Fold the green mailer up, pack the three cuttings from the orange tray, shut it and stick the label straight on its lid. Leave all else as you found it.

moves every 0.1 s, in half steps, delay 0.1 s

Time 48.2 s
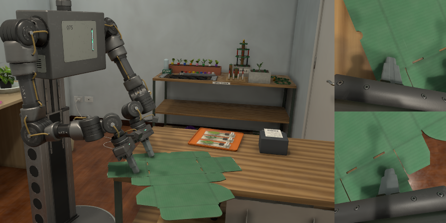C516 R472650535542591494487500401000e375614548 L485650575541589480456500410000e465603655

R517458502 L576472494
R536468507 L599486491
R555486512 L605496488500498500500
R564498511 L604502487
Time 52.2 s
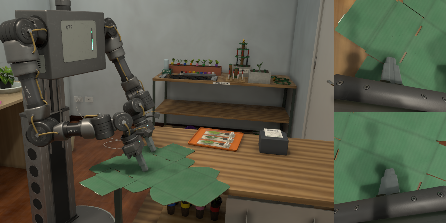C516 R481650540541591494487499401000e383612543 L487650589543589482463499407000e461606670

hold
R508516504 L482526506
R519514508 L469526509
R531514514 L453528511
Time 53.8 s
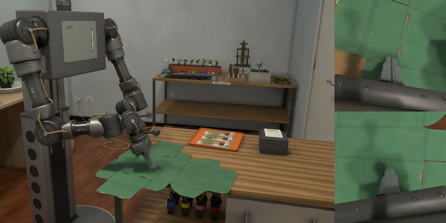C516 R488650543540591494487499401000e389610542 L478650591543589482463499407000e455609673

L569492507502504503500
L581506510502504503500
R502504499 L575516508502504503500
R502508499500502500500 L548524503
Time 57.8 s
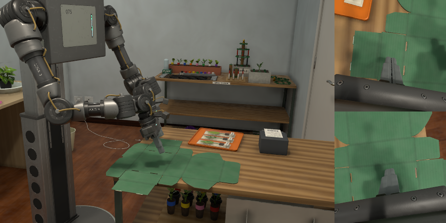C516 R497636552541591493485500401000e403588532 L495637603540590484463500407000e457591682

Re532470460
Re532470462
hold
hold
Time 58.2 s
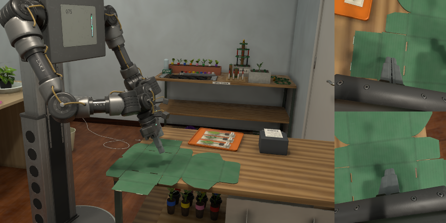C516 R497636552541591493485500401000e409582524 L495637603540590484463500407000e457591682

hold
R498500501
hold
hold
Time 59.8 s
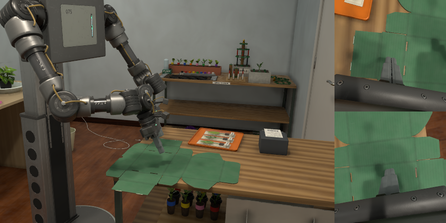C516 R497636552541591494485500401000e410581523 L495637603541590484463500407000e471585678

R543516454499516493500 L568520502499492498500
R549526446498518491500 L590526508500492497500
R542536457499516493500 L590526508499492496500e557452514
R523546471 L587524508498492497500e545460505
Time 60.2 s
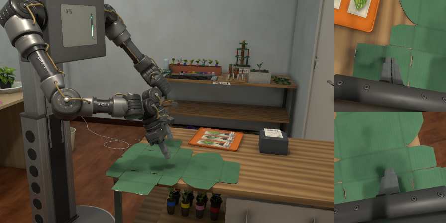C516 R504640544544589489475500403000e412578520 L509641604542590486467501405000e480578681

R507552487500504497500 L582524507498492497500e534468498
R500546497 L559536504499494498500e521482491
R500532500499500498500 L534546498499496498500
R500520500 L512536493
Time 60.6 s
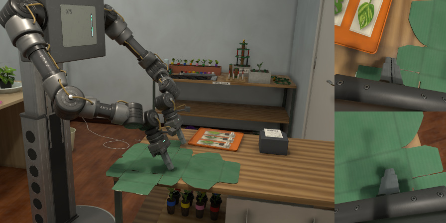C516 R506650542545589488472500404000e414577521 L523648605544589488473500404000e488572680

R500518500 L501516489
L498506484
L496506482
L498504484
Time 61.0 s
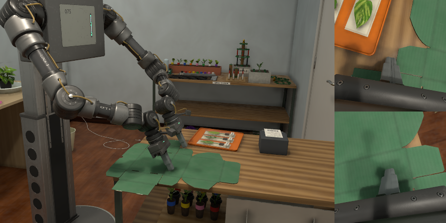C516 R506650542546588487472500404000e415577522 L524650604545588488473501404000e488572678

L500500487
L501490492
L501478492
L499464486
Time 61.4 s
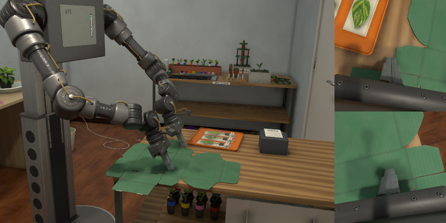C516 R506650542546588487472500404000e415577521 L523649603545588488473501404000e487572677

L498458478
L494456467
L490460455e497504464
L484472441e496504450
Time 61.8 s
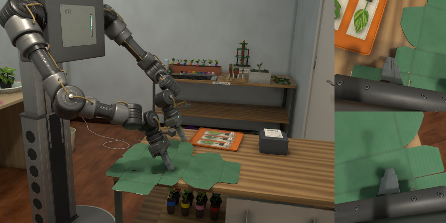C516 R506650542546588486472500404000e415577521 L523640599545588488473501404000e487573675

R498518501 L483486430
L482504425
L487508431
L485522446
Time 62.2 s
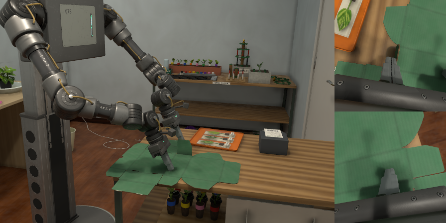C516 R506650542546588487472500404000e415577522 L519638586545588488473500404000e486574664

L488534456
L492540468
R496514495 L497542477
R491492472e491496476 L499538488
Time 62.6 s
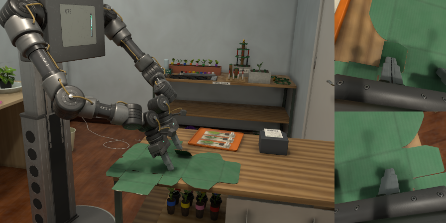C516 R506650542546588487472500404000e415577521 L516644578545588488473500404000e485573655

R483472442e479492453 L501530494
R479466415e469490441 L500522497
R470480404e463490440 L499516498
R469496399
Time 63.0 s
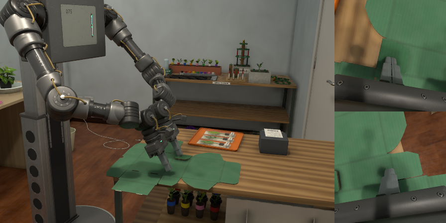C516 R504646532545588487472500404000e411576514 L517649576545588487473500404000e484573653

R475504400
R484526424
R489544450 L496516501
R496538485
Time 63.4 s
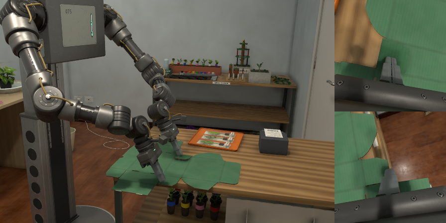C516 R498648512545588487473500404000e404574504 L517649576546588487473500404000e484573653

R502518503
R505506513
R504502512
R504500512
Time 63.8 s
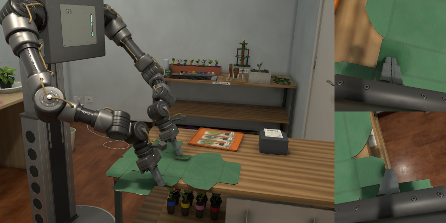C516 R497651511545588487472500404000e404575505 L517649576546588487473500404000e484573653

R505496509
R505486509
R504474512
R505464516
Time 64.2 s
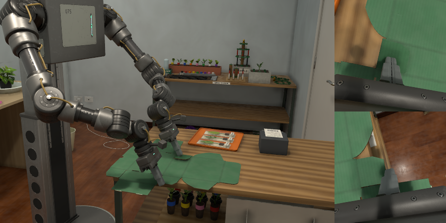C516 R497649511545588486472499404000e404575505 L517649576546588487473500404000e485573653

R509458521
R513456533e510494500
R517460545
R520472558
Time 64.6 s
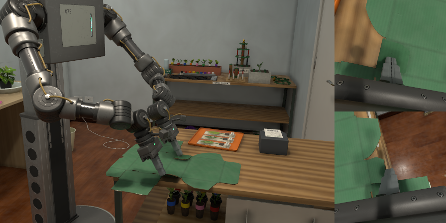C516 R498640515545588486472499404000e404574504 L517649576546588487473500404000e485573653

R522488570
R524506573
R522512564
R516522553
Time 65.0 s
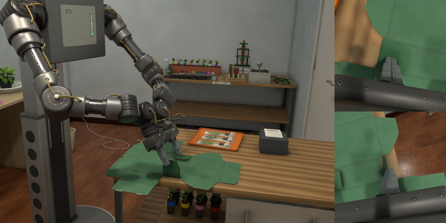C516 R503638529545588487472500404000e409575510 L517649576546588487473500404000e484573653

R513532543
R508540529
R506542521
R503538510
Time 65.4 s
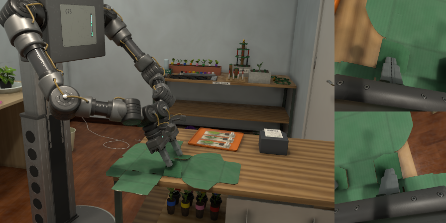C516 R505644537545588487472500404000e412576516 L517649576546588487473500404000e484573653

R504530505
R503524500
R502518499
R502518499
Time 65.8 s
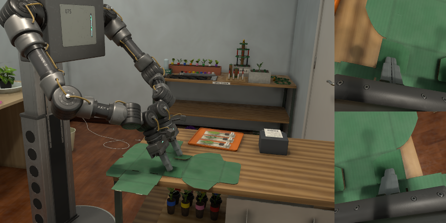C516 R505649538546588487472500404000e413576518 L517649576546588487474500404000e484573653

hold
hold
R501490494e503496490 L500488500e505498503
R499462483501502502500e497492480 L502460506502504503500e507496512
R495438458 L515436529e508498537
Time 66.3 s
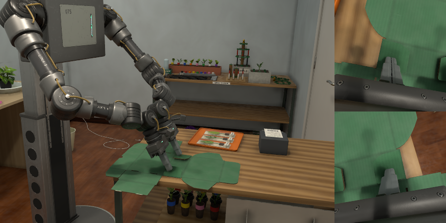C516 R505647538545588487472500404000e413576518 L517647577545588487473500404000e485573653

R478436443 L510438558e502508557
R445460452 L481460579e484522574
R419488475 L443490583e465534578
R409504508 L419512581e456536577
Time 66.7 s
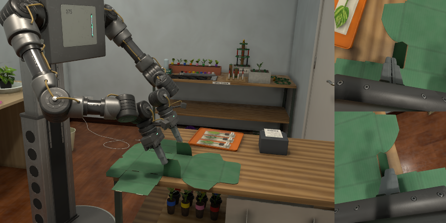C516 R498637528545588487472501404000e407576510 L515637588545588487472500404000e485575663

R413506538 L412520576
R420504560 L410522570
R425504566 L409522572
R426506568 L409524572
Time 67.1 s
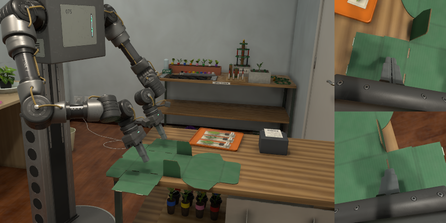C516 R480638536545588487472501404000e392582508 L497641604545588487472500404000e476582679

R426506568e462516510 L411526565
R429510566e473508501 L430536547
R436514561e485500491 L452548533
R455536543e513482475 L478540517
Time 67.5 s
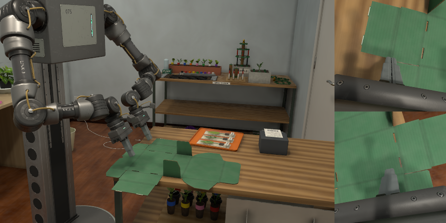C516 R465639551545588487472500404000e384586509 L481647616545588487472500404000e478578690

R478560520e537468466 L493520508
R491560505e537474476
R497540500e521488491
R500522503e510496500 L498504497
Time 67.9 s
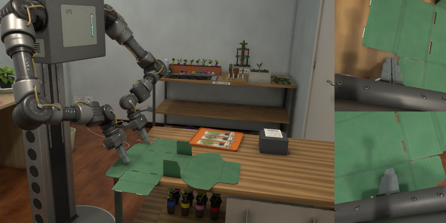C516 R460649555545588487471500404000e389581504 L479651617545588487472500404000e485573686

R500516500 L497506492
R498518501 L496506485
L495506481
L495504481
